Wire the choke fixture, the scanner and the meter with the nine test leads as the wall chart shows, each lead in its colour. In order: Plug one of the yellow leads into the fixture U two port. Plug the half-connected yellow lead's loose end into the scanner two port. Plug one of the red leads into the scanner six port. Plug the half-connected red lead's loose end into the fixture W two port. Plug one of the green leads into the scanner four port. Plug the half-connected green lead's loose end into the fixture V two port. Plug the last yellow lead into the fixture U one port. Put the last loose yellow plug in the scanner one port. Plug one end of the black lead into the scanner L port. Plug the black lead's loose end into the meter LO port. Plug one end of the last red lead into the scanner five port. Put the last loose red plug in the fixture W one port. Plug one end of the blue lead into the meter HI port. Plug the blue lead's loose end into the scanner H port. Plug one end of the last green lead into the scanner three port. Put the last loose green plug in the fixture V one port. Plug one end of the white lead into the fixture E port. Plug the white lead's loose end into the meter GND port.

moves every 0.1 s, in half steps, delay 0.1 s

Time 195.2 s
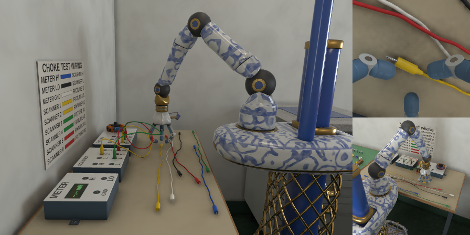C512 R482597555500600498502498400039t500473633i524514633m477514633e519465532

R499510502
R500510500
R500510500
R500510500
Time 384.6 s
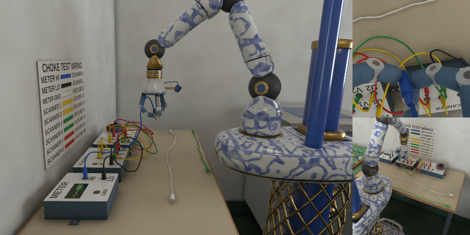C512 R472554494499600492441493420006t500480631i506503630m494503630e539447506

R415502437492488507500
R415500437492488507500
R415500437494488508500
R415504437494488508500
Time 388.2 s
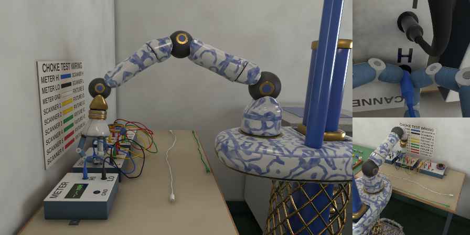C512 R429587463494597478462477410005t500482632i506504632m494504631e501486500

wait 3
Rt500507496i493496494m507495494
Rt500502499i503501499m497501499
Rt500499500i511506501m489505501
R501500498t500498500i512507501m487506501
Rt500498501i512506502m488505502
R500500500i505503501m495503501
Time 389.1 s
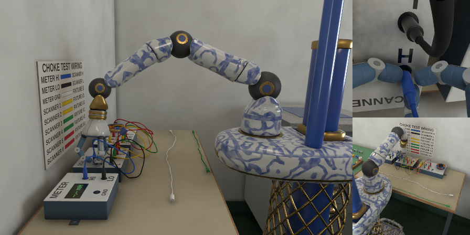C512 R429587463494597478462477410021t500480632i515509632m485509632e501486500

Rt500499501
Rm501500500
hold
hold
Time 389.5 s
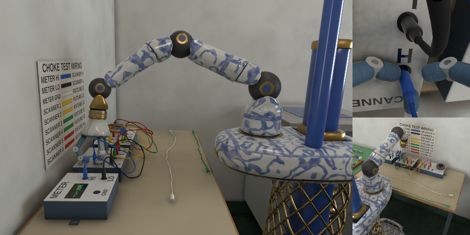C512 R429587463494597478462477410026t500479633i518511633m482511632e501486500

R503498504507500499500t500501499
R504494509515500496500
R503484508518502496500
R500476504521502495500
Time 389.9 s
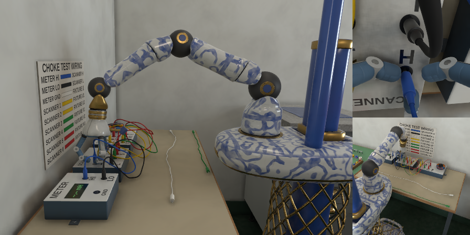C512 R430586464496599485461484409025t500479632i518511633m482510632e501485496

R501476503521500495500
R500480500520500496500t500502500i498499500m502499500
R500486500513502497500t500505500i496497500m504498500
R501494498505500498500i496497500
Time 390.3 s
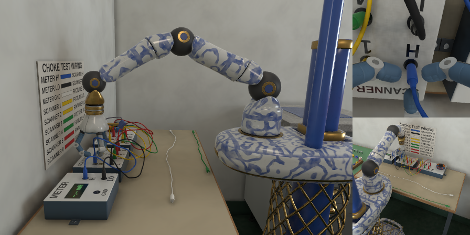C512 R430581465499600498461498408023t500480632i517510633m483510632e501484489

Rt500504500i495497500m504497500
Rt500503500i495497499m504497500
Rt500504500i495498499m504497500
R500500500t500504500i495498500m504498500
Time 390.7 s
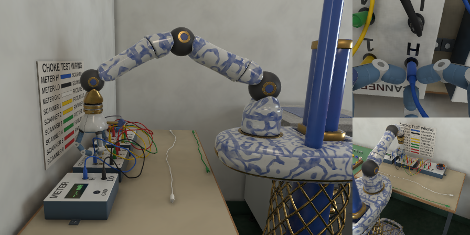C512 R430581465500600500461500408012t500486632i512507632m488507632e501484488

Rt500504500i496498500m504498500
Rt500504500i501500500m504498500
Rt500500499i499499499m501500499
R500504500t500505497i492495495m507496495
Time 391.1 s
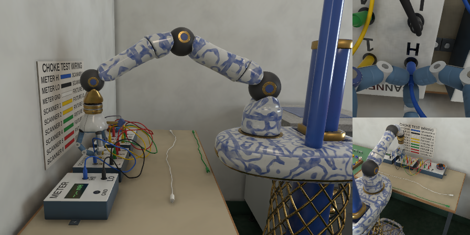C512 R430581465500600500461499408006t500489633i510506633m491506633e501484488

R500506500t500509493i485492489m513492489
R500510500t500511493i485491489m514492489
R500514500t500512492i483491487m516491487
R500518500t500513491i482490485m517490485
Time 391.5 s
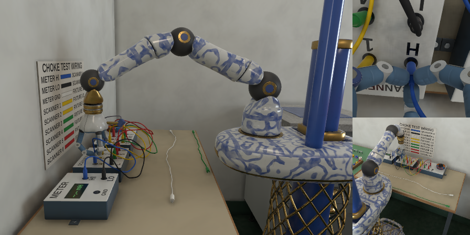C512 R430581465500600499461499408006t500489632i510506633m491506633e501485488

R500522500i481489484
R502524501m518489485
hold
hold
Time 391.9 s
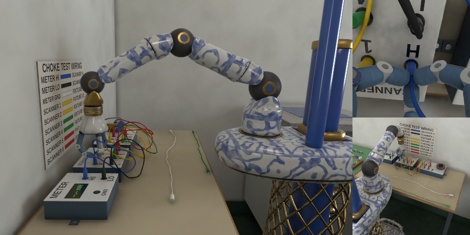C512 R430583465499600499461499408006t500489632i510506632m490506632e500485488

R500514500t500512492i483490487m516491487
R500512500t500502496i493496493m506497493
R500510500t500490500i507504499m492504499
R500508500t500484502i513508500m486508500
R500502500t500482504i515509502m484510502
